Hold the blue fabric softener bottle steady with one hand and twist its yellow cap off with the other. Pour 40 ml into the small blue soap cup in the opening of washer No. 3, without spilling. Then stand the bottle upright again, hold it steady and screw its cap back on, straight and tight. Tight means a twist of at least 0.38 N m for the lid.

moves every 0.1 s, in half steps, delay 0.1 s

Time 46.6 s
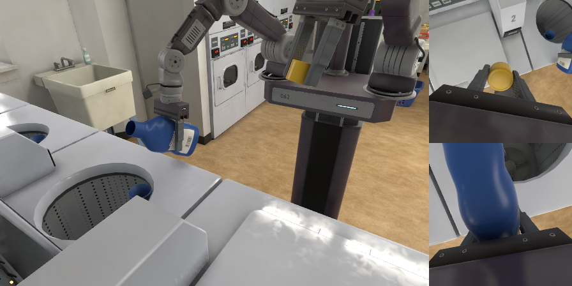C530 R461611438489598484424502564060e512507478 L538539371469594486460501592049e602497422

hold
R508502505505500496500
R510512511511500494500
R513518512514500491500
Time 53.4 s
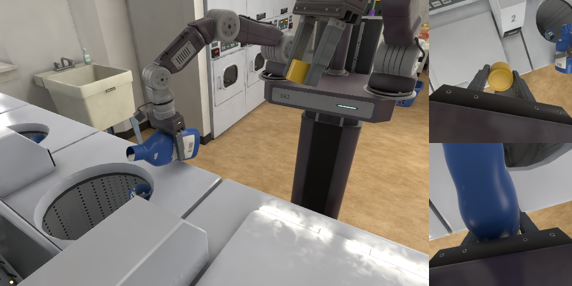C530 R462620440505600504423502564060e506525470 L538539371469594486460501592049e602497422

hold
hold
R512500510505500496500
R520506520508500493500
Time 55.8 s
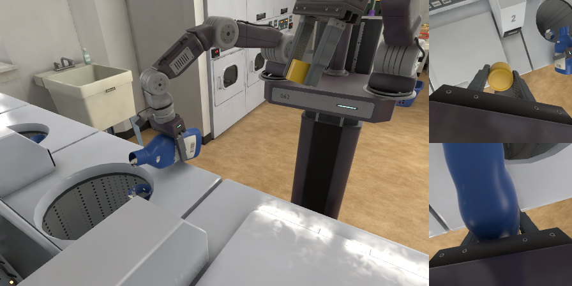C530 R463622441508599507424502564060e505527469 L538539371469594486460501592049e602497422

R497482492494500507500
R501486497497500503500
R502490499498500501500
R504492501
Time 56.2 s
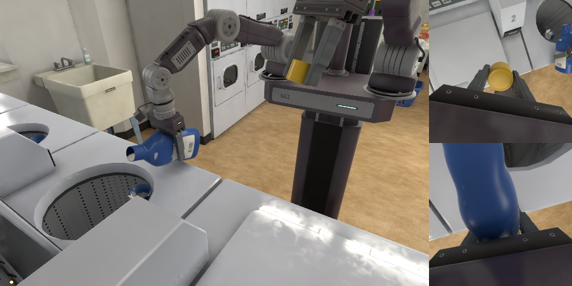C530 R462620439505600504423502564060e506524470 L538539371469594486460501592049e602497422

hold
hold
hold
hold
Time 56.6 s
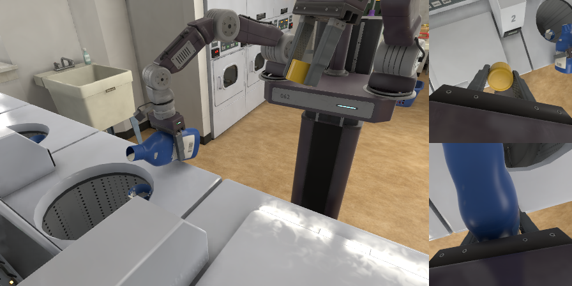C530 R462620439505600504424502564060e506524470 L538539371469594486460501592049e602497422

hold
hold
hold
hold
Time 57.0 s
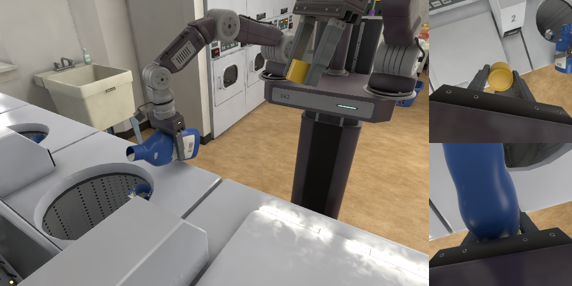C530 R462620439505600504424502564060e506524470 L538539371469594486460501592049e602497422

hold
hold
hold
hold
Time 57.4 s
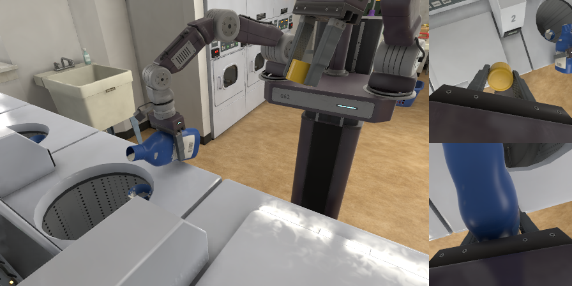C530 R462620439505600504424502564060e506524470 L538539371469594486460501592049e602497422

hold
hold
R498478494492500507500
R493460488482498515500
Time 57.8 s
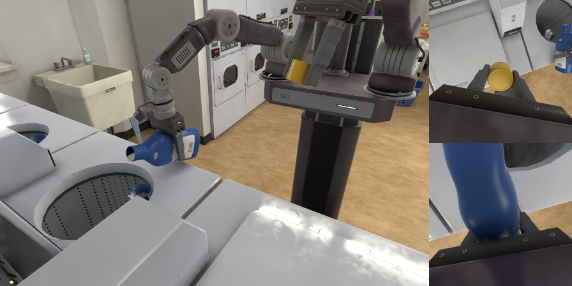C530 R461618438502600499423502564060e507523471 L537539371470594486460501592049e602497422

R493440481475494520500
R499432475473488520500
R512436468476474517500
R526446465483462511500
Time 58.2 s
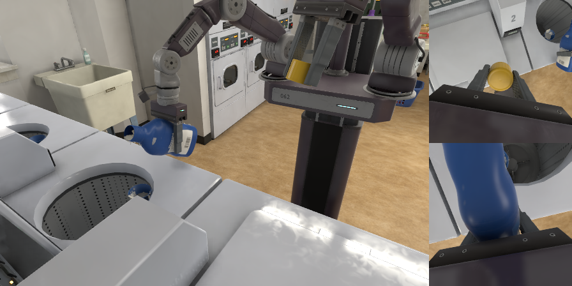C530 R461608433490598482417501556060e513508476 L538539372469594486460501592049e602497422

R532454460482458509500
R532458459476458509500
R534460458469460509500
R534462460467464508500
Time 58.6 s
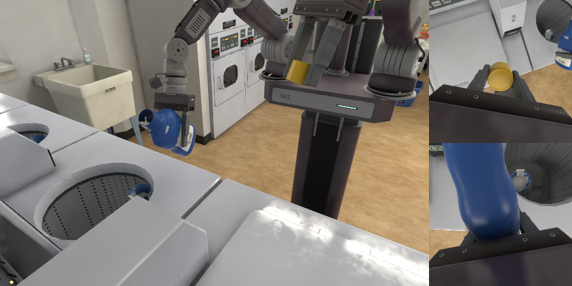C530 R467600424491592462404502528060e517501480 L538539371470594486460501592049e602498422

R537464461464468507500
R539468460463468505500
R542470459461468504500
R544472458460470502500
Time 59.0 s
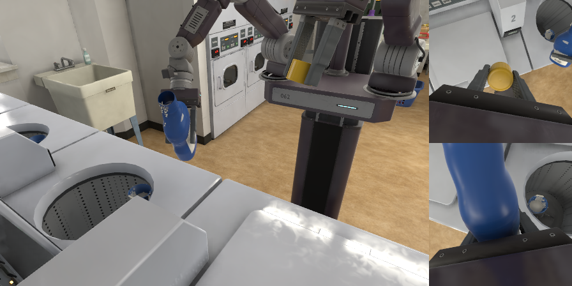C530 R474595416498578438400501505060e517500483 L538539371469594486460501592049e602498422

R551474458459472498500
R558476460460470495500
R563476458460470495500
R572478459461468493500
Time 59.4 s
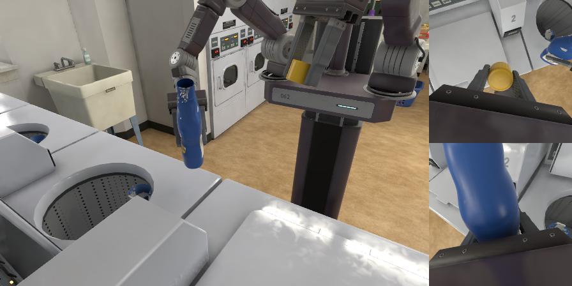C530 R484591406514557419401501484060e513504482 L538539371469594486460501592049e602498422

R586484456465464492500
R598490454471460489500
R613500452480458492500
R621508454492456495500
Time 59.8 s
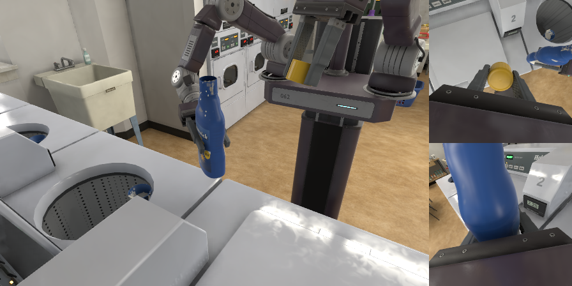C530 R503590397539538416409501458060e509513475 L537539371470594486460501592049e602497422

R626512454497454499500
R625516457500454500500
R623520459500456500500
R620522462499458498500 L504502505
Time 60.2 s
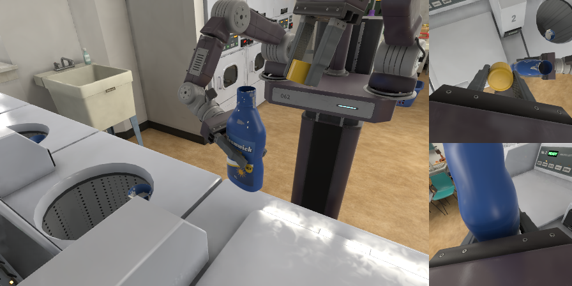C530 R531595386566538435430500429060e514521463 L538539371469594486460501592049e602497422

R607528467499464498500 L511516517502502495500
R587534475500470500500 L517534536507504485500
R553544487500482500500 L524552555512508470500
R523550498 L528562564515512460500
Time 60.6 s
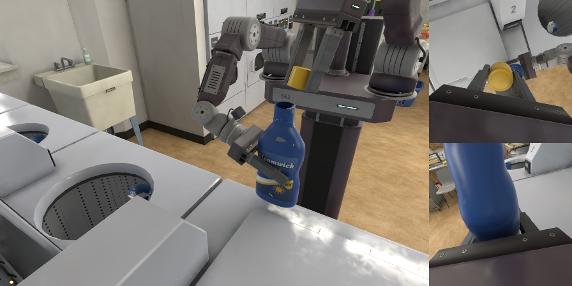C530 R546604380577537448444500417060e520532453 L541547379483598493464501593049e601497424

R504542505 L526560561515510465500
R500528506 L522550549511508472500
R501510504 L518536538507504485500
L515526529504502492500
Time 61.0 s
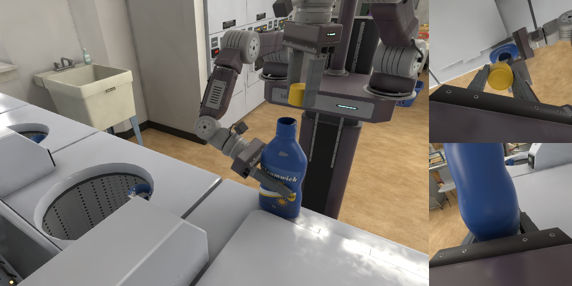C530 R546609381577537448444500417060e519537452 L545556387499600499469500595049e596500425

L510514516
hold
hold
hold
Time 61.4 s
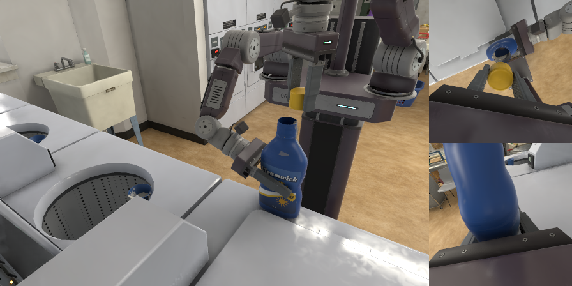C530 R546609381577537448444500417060e519537452 L545558389500600500469500595049e597499426

hold
hold
hold
L500498500
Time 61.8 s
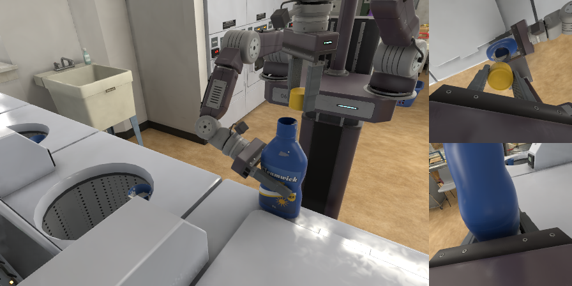C530 R546609381577537448444500417060e519537452 L545558389500600500469500595049e597499426

hold
L502498499
hold
hold
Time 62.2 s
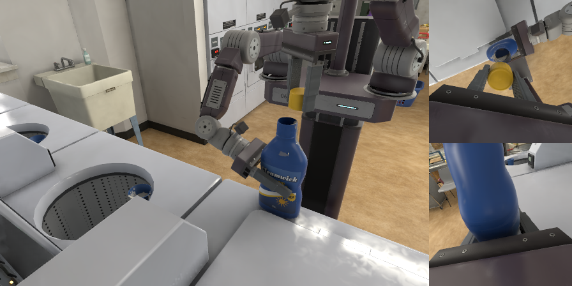C530 R546609381577537448444500417060e519537452 L545558388500600500469500595049e596500426

L503498503
L491506499
L473520491
L465528485
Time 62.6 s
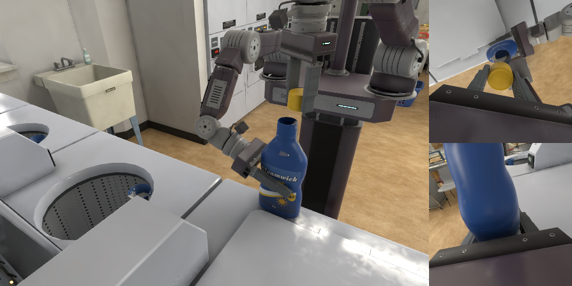C530 R546609381577537448444500417060e519537452 L542561387501600500469500595049e593503424

L471524489
L485518495
L497514499
L503514501
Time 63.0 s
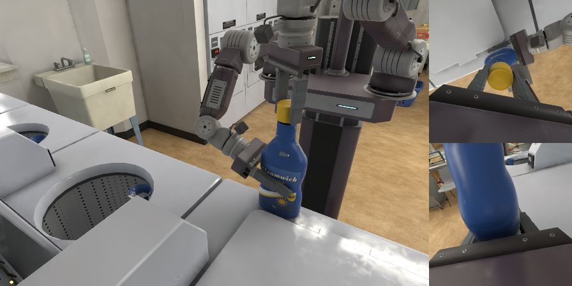C530 R546609381577537448444500417060e519537452 L538565386500600500469500595049e589509422

L503512501
L503508503
hold
hold
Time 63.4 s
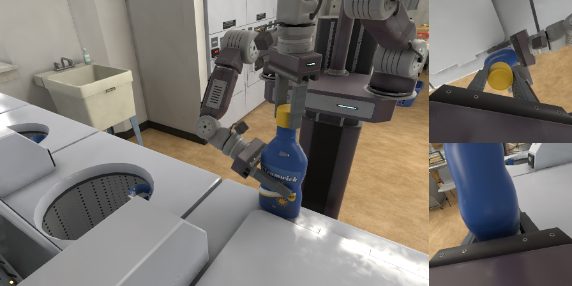C530 R546609381577537448444500417060e519537452 L538567386500600500469500595049e590508422

L503498501
hold
hold
L503510503
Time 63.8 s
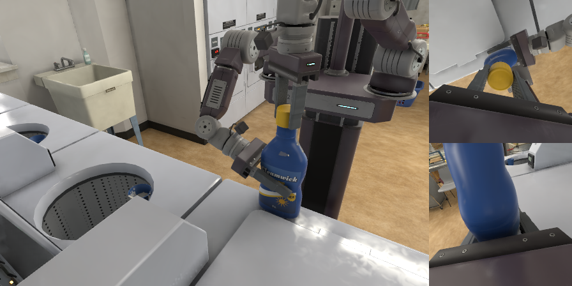C530 R546609381577537448444500417060e519537452 L538567385500600500469500595049e590508422

L503520503
L503524501
L503522501
L503516501
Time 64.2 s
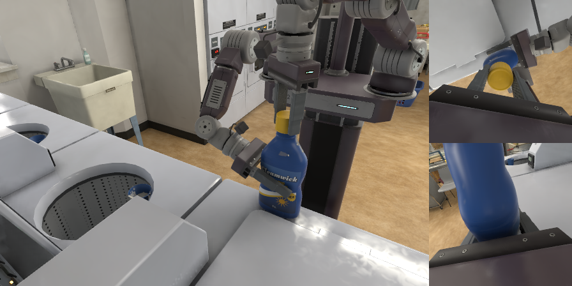C530 R546609381577537448444500417060e519537452 L538572386501600500469500595049e590508422

L503510501
hold
hold
hold
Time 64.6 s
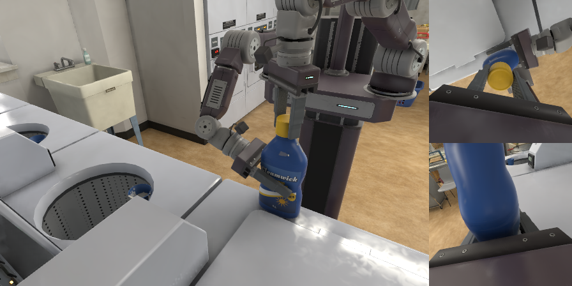C530 R546609381577537448444500417060e519537452 L538573386500600500469500595049e590507422

L501500502500524500500
L501500502500552500500
L501502502501580502500
L503502501501598502500
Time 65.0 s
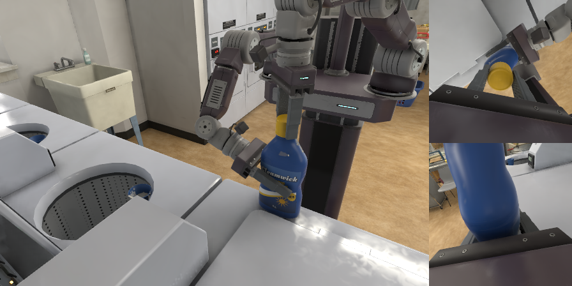C530 R546609381577537448444500417060e519537452 L538573386500600500511500599049e590507422

L503502501498608501500
L502502499500610500500
L502502499500612500500
L502502499500612500500
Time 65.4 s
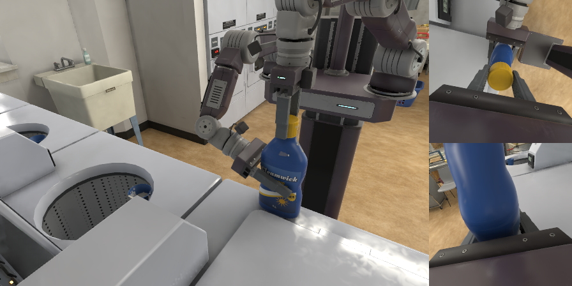C530 R546609381577537448444500417060e519537452 L538573386500600500579500562049e590507423

R503500503 L502502499500610500500
L502502499500610500500
L502502499500612500500
L500502500498612501500
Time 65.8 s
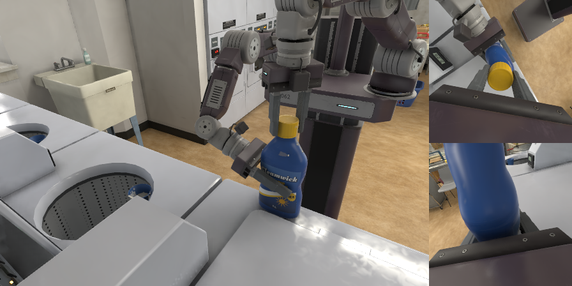C530 R546609381577537448444501417060e519538452 L538573386500600500600500497049e590507422

L500502500499610503500
L500502500500610500500
L500502500500610500500
L500502500498612501500
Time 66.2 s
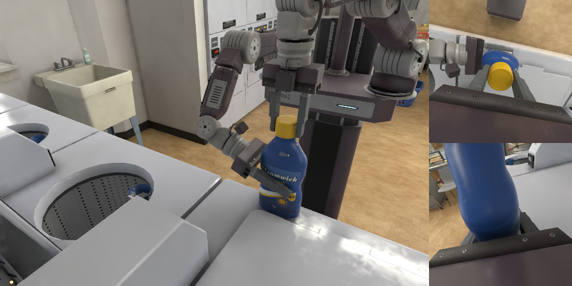C530 R546609381577537448444501417060e519538452 L538573386500600500568500426049e590507422

L500502500499612503500
L500502500500612500500
L500502500500610500500
L499502503498610501500
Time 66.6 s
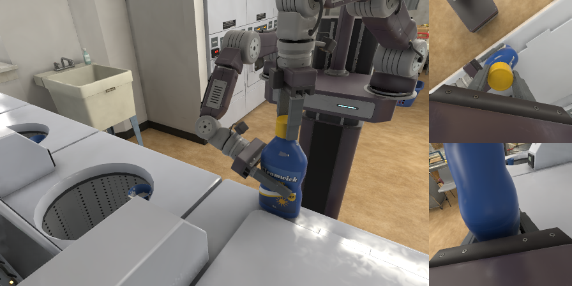C530 R546609381577537448444501417060e519538452 L539573386500600500494500400049e590507422

L501502502498610501500
L499502503500608500500
L500502500500596500500
L500502500500580500500
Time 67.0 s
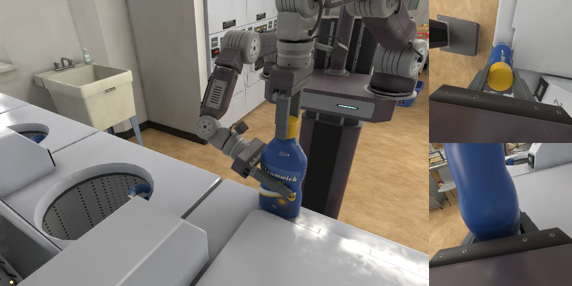C530 R546609381577537448444500417060e519538452 L538573386500600500423500437049e590507422

L501502502499562503500
L501502502498546501500
L499502503500526500500
L499502503500512500500
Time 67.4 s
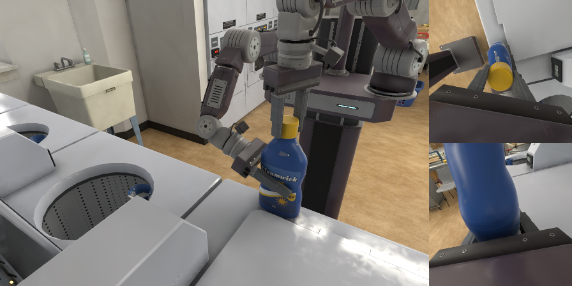C530 R546609381576537447442500418060e519537452 L538574385500600500409500458049e590507422

hold
hold
hold
L501498502500500500500
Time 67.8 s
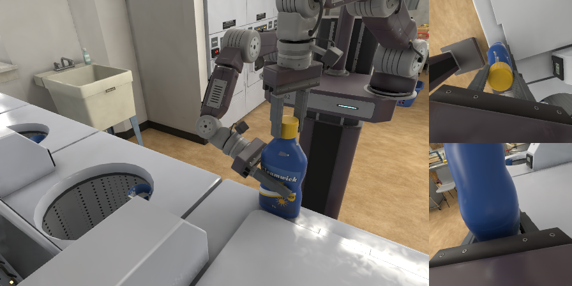C530 R546609381576537446442500418060e519537452 L539574385500600500409500459049e591507422

hold
hold
hold
L503498501500500500500
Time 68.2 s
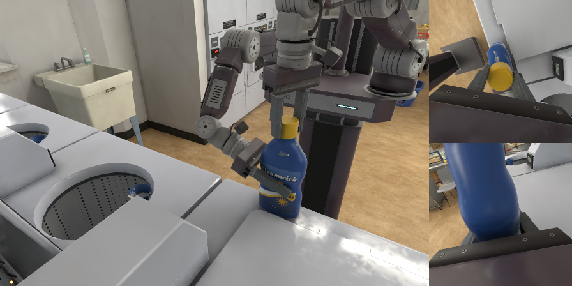C530 R546609381576537447443500418060e519537452 L538574386500600500409500458049e590507422

hold
hold
hold
L503498503500502500535
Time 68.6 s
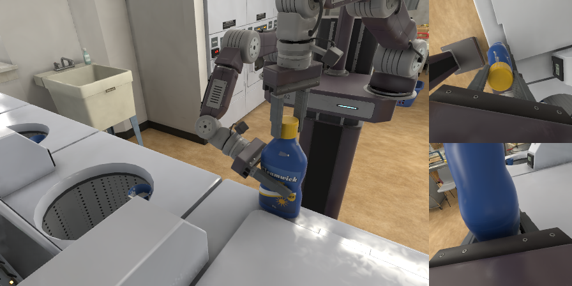C530 R546609381577537447443500418060e519537452 L538574385500600500409501458049e590507422

hold
hold
hold
L503500501500500500500
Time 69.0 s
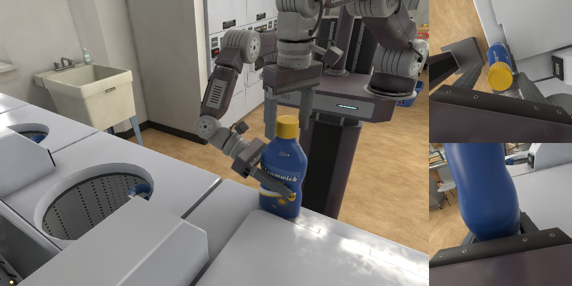C530 R546609381577537448444500417060e519537452 L538573386500600500409501458084e591507422

hold
R504502501500500500540 L503494501500500500526
R504502501500500500540 L501476502498504501500
R499502504500500500540 L504456505
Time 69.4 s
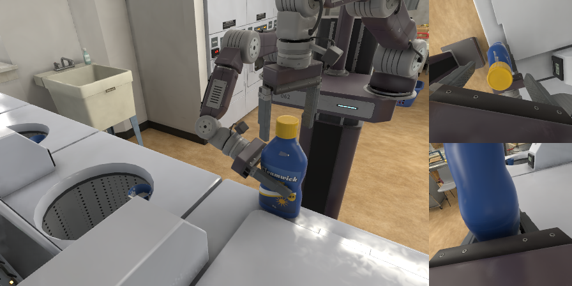C530 R546610381577537448444500417087e519537452 L538570386500600500409500459110e590507422

R486492514500500500539 L517438513
R468482524 L532430523
R453474534 L547432534
R443470542 L555438540
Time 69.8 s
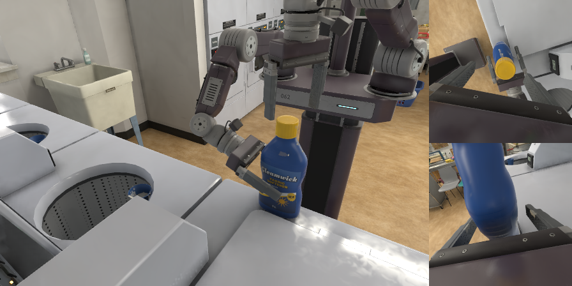C530 R540607385577537448444500417110e516535455 L544558389500600499409500460110e596500426

R436466547 L555444540
R434466547 L551450535
R437470542 L542460527
R443474538 L531470521
